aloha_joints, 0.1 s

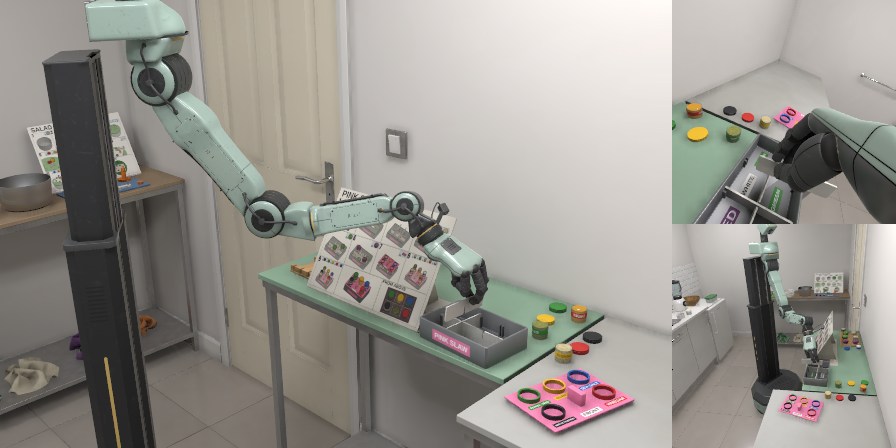R joints 21 30 71 -17 -61 46, 761 -284 129, 25 7 -96, 51 -86 7, 0, tips 20 47 147, 31 63 149, 9 64 149, -13 52 67. Torso joints 771. Base. Camera 219 -1857 891, 13 93 -33, 99 -15 -4
[0.358, 0.532, 1.242, -0.294, -1.073, 0.803, 0.00, 0.020, 0.047, 0.147, 0.031, 0.063, 0.149, 0.009, 0.064, 0.149, -0.013, 0.052, 0.067, 0.771, 0.000, 0.000, 0.000]

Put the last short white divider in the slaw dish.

[0.346, 0.622, 1.045, -0.339, -0.980, 0.879, 0.00, 0.022, 0.068, 0.138, 0.029, 0.053, 0.145, 0.007, 0.052, 0.143, -0.013, 0.052, 0.067, 0.771, 0.000, 0.000, 0.000]
